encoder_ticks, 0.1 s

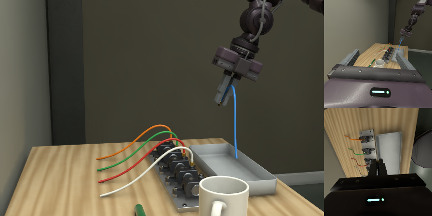R joints 127 48 -128 133 -69 -10 -94, 430 -209 174, 36 -9 -93, -93 9 -37, 6. L joints 40 93 -58 95 10 66 -106, 501 338 318, 35 -93 -7, -93 -34 -16, 110. Torso joints 776. Base. Camera 844 664 333, -28 -94 -19, -96 28 1
3498,2591,591,3561,1266,1936,975,6,2501,3109,1391,3130,2165,2805,838,110,776,0,0,2048

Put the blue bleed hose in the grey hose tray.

3498,2583,589,3561,1267,1934,908,0,2501,3109,1391,3130,2165,2805,838,110,776,0,0,2048
